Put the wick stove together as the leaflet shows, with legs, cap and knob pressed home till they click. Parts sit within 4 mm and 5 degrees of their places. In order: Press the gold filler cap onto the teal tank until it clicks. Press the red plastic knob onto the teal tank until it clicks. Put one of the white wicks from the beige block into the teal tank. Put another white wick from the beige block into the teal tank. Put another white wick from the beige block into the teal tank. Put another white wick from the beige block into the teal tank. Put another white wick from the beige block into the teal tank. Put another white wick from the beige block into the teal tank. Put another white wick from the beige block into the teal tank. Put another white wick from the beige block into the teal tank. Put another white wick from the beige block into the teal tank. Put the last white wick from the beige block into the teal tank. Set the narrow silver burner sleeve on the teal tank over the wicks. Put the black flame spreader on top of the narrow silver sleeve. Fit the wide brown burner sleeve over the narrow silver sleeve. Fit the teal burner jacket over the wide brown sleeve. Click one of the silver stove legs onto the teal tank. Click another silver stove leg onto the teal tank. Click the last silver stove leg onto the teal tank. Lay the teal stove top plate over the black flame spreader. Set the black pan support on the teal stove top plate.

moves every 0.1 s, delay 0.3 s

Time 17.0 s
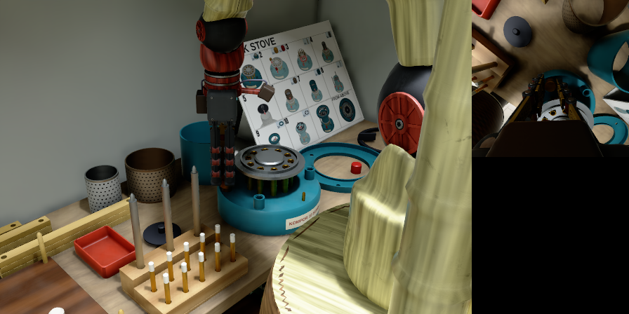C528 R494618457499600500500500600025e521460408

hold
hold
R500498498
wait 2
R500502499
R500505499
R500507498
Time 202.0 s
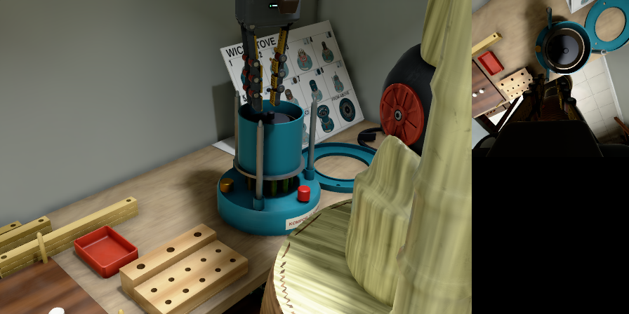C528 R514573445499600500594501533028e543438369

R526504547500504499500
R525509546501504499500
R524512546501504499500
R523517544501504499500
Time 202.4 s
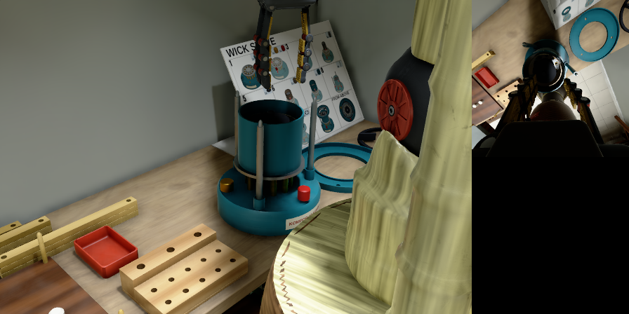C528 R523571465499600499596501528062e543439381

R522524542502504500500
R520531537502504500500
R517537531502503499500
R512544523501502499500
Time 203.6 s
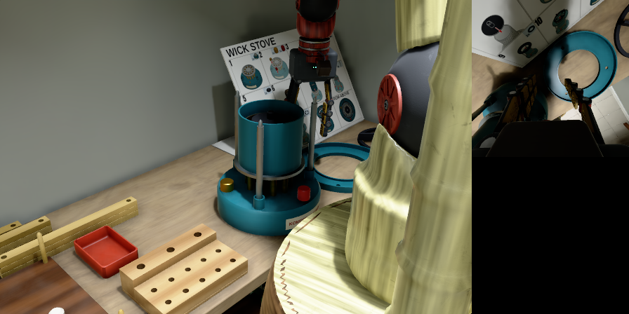C528 R541618500499600499599501517062e545470428

hold
hold
hold
hold
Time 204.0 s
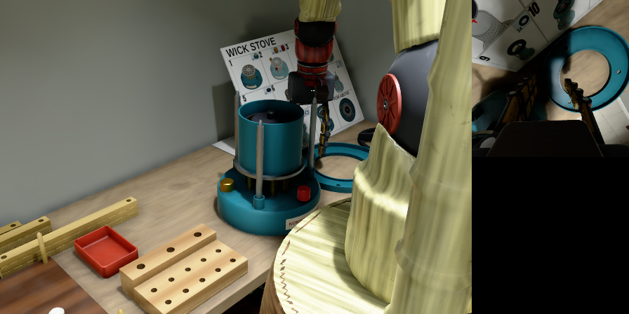C528 R540627500499600500599501517062e545477433

hold
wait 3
R501508499
R501518499
R501522498
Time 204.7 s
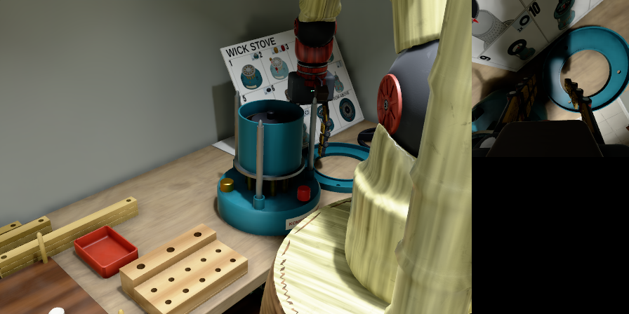C528 R540627500499600500599501517062e545477433

R500517499500500499470
R500510498
R500503498
hold
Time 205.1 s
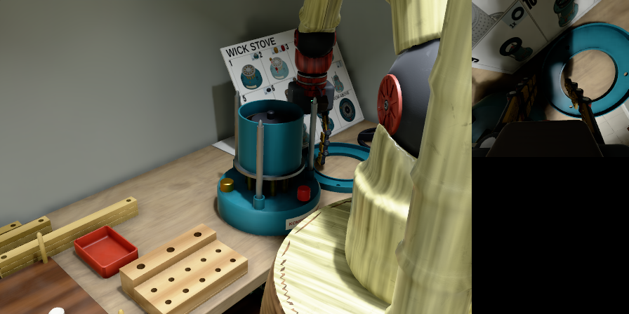C528 R541634500499600500599501517062e545481436

hold
R500498499
hold
hold
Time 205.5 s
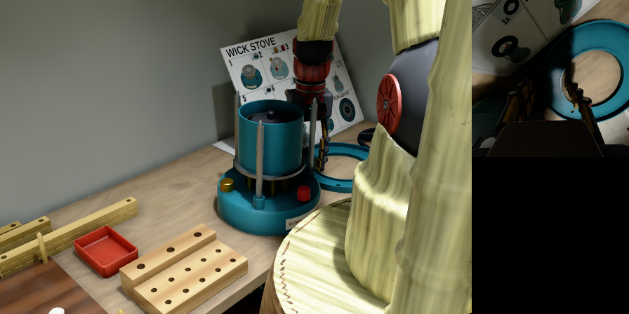C528 R541637499500600500599500517062e545483437

hold
hold
hold
hold
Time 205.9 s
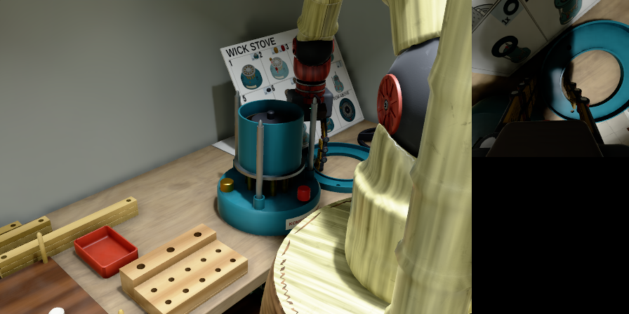C528 R540637500500600500599500517054e544483437

hold
R500485499
R500469499
R501453500
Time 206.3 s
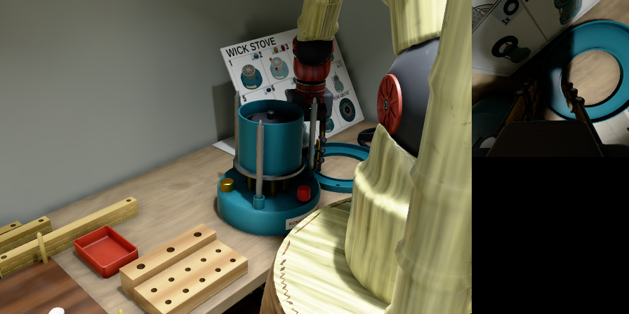C528 R540637500500600500599500517045e544483437

R501444498
R500440499
R500440500
R500441500
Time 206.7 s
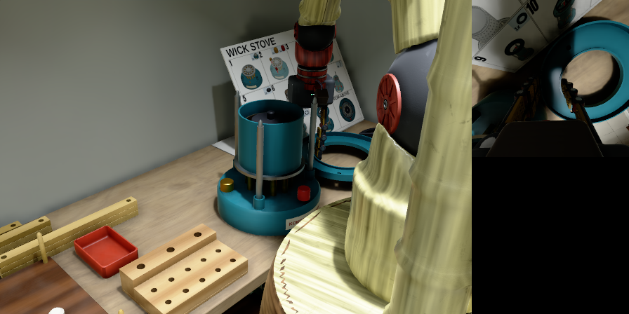C528 R541627499500600500599500517045e545476432

R499441500
R494442494
R488444488
R480449481
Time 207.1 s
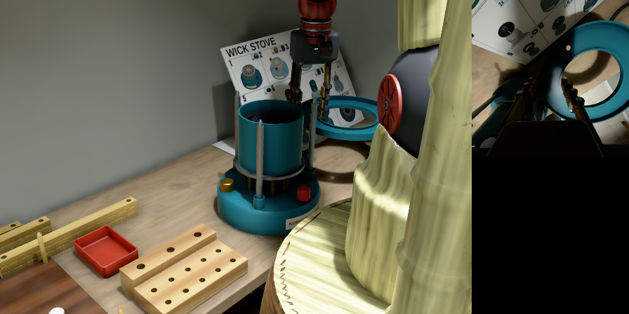C528 R541602499500600500599500517045e546462421

R473455476
R467464470
R463471467
R461479464
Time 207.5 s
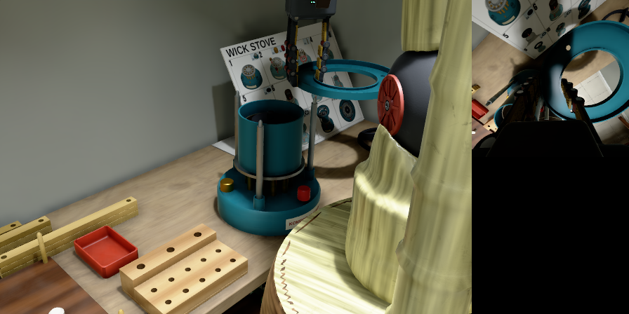C528 R536579495500600500599500517045e544451408

R459485463
R458492462
R459499462
R461506463
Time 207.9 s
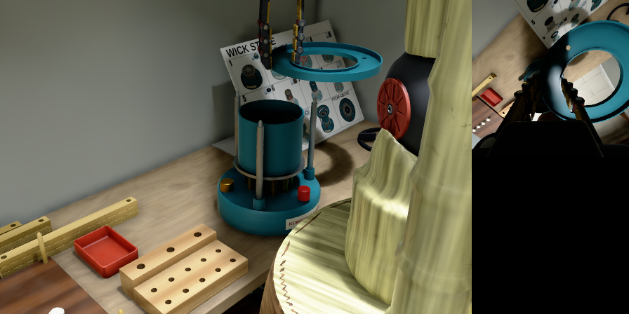C528 R520567481500600500599500517045e540444394

R464511466
R474514476500499501500
R485514485
R494508494
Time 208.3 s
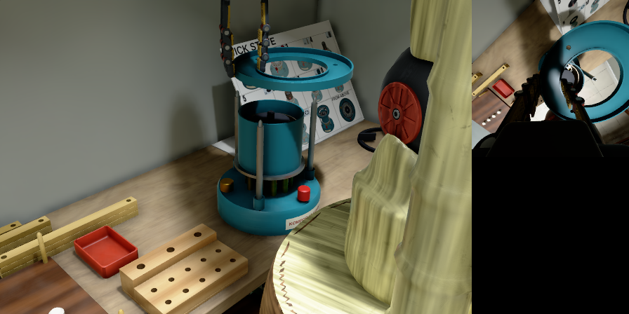C528 R503567465501600500599499517045e536441384

hold
hold
hold
R500505498
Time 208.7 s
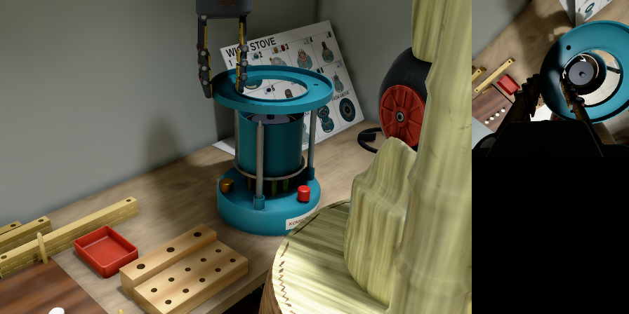C528 R495573458500600500598500518045e534442383

R500512498501500498500
R501513499
R500509500
R501508499
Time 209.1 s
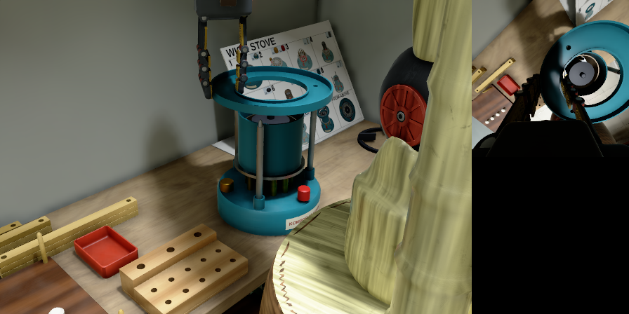C528 R495574458499600500598501518045e534442384

R501507498
R501504498
hold
hold
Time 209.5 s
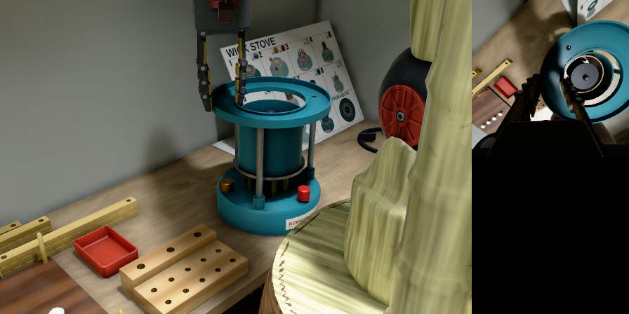C528 R495580458500600500598499518045e532444386

R501498499500500500511
hold
hold
hold
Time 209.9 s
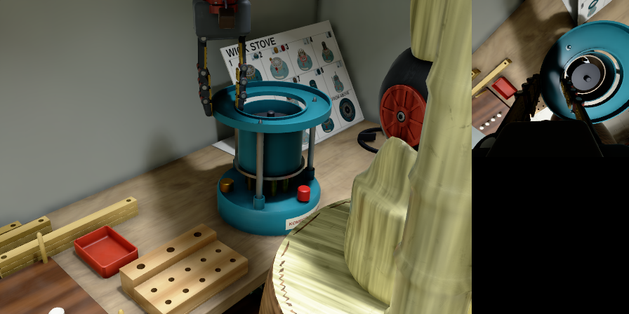C528 R495582458501600500598499517045e531444387

hold
hold
R500497499
R501487499
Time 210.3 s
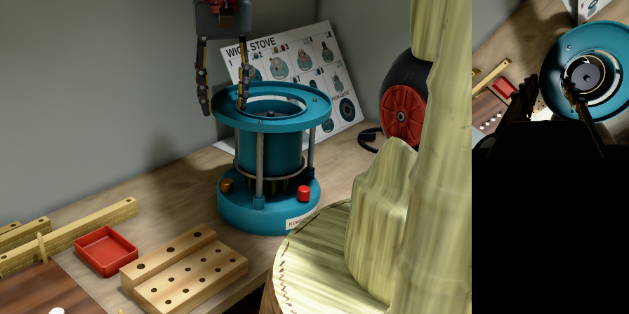C528 R495582458501600500598499517056e532444387

R502475500500500500466
R507467505
R513466512500501500500
R522471522
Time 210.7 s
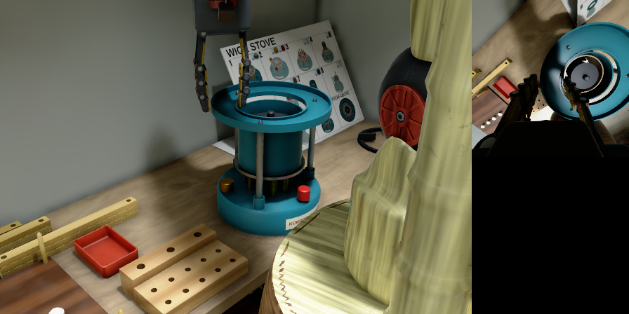C528 R495578459501600500598499518056e532444386

R530479530500502500500
R537489533
R540496534500502499500
R541503533500503499500
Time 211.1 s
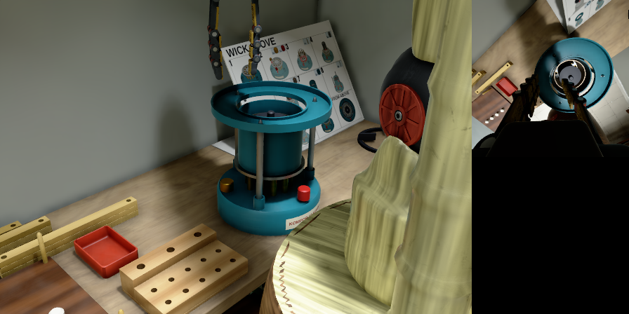C528 R502565465500600500599500516046e536441383

R541507531
R542511529501502499500
R542513528501503499500
R541517526
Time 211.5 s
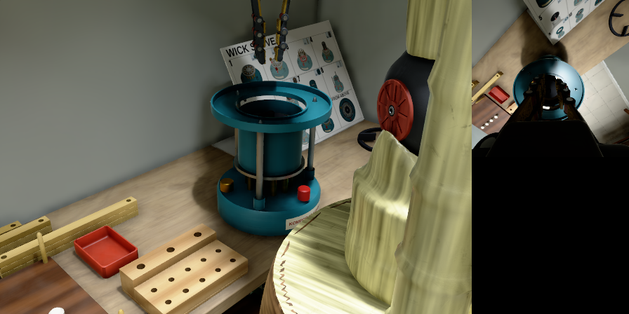C528 R519565480500600499599500513022e540443391

R541519525501502499500
R541521524501502499500
R540522523501502499500
R540524522501502499500
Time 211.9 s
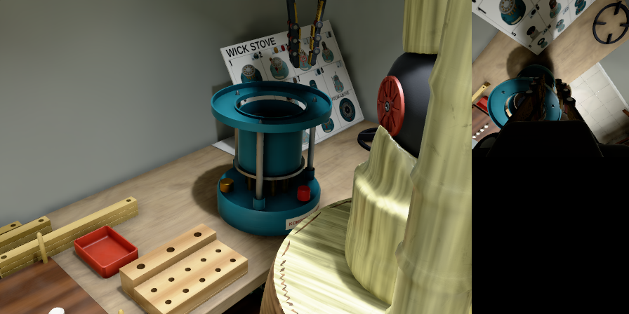C528 R537572493500600499600500510022e545448403

R540525521501502499500
R540526520
R539528519501502499500
R539529518
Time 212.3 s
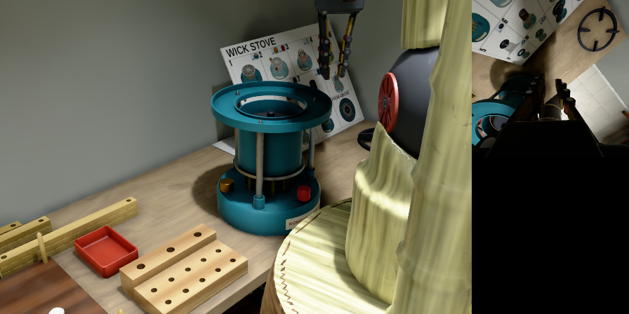C528 R554582504500600499600500507022e551455414

R538530517501502500500
R538531516501502500500
R538532514501502499500
R537533513
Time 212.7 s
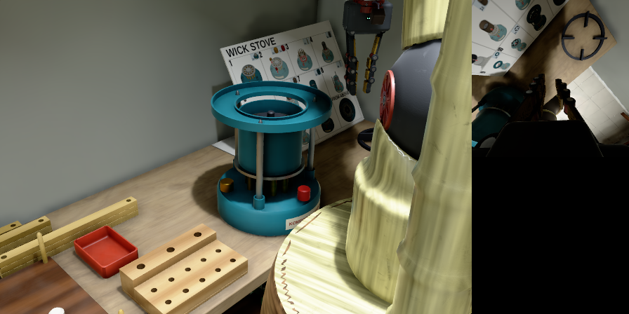C528 R572594513500600499600500504022e559465426

R536534512502501499500
R533534511502502499500
R529533509
R521526506
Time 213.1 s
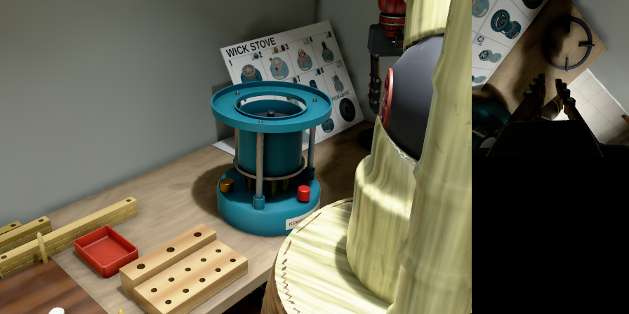C528 R588609520500600499600500502022e568477435

R513519502
R505508500
R501502498500501500500
hold
